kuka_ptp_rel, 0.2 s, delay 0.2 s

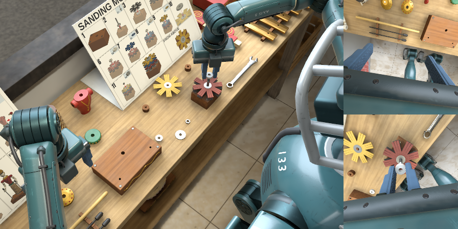R joints 104 46 -101 107 -81 86 -75, 443 -188 117, 0 0 -100, -71 -71 0, 21. L joints 111 60 -86 95 103 -111 38, 442 332 254, 0 0 -100, 0 -100 0, 110. Torso joints 255. Base. Camera 93 438 952, 34 -44 -83, -77 -63 2

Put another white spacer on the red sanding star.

R: PTP_REL {A1 -0.50, A2 0.04, A3 -0.23, A4 0.13, A5 -0.52, A6 -0.48, A7 0.10}
R: GRIP(12.9)
